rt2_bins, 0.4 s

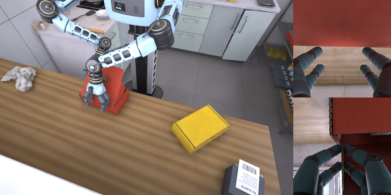R 447 -101 105, 88 -2 -47, 4 100 2, 0, tips 19 -6 131, 19 7 131, -19 7 131, -19 -6 131. L 576 18 82, 36 -1 -93, 2 100 0, 69, tips 18 43 131, 19 -42 131, -19 -43 131, -19 43 131. Base. Camera 910 412 730, -58 -21 -79, -36 93 1

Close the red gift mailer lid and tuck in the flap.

0 128 128 128 128 128 128 255 128 128 128 128 128 128 128 128 128 128 128 128 128 128 128 128 128 128 96 128 128 128 128 128 128 128 128 128 128 128 128 128 128 128
